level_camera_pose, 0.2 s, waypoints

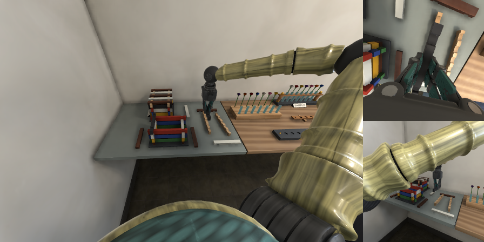R 169 471 658, 2 100 1, 100 -3 3, 16. Base. Head -26 41. Camera 621, 0 66 75, 100 0 0
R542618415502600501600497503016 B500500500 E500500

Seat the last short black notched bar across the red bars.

R531615408502600500600498504009
